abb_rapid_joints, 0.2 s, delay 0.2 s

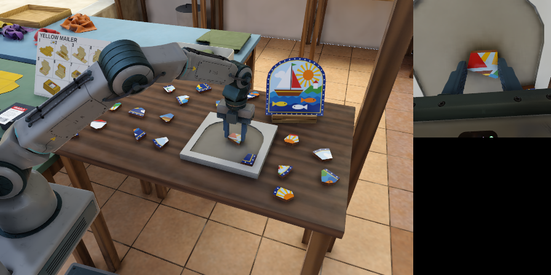R joints 62 53 28 69 -25 63 -26, 497 -467 42, 0 0 -100, -11 -99 0, 46. Torso joints 501. Base. Camera -323 -623 690, 75 23 -62, 27 -96 -3
MoveAbsJ [61.7,53.1,27.7,69.4,-24.5,63.1,-26.0], vmax, fine, tool0;
g_MoveTo 46.3;
Set_torso [501.1];
Set_base [0.0,0.0,0.0];

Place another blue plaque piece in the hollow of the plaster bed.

MoveAbsJ [61.9,53.2,27.7,70.0,-24.5,62.0,-26.0], vmax, fine, tool0;
g_MoveTo 61.3;
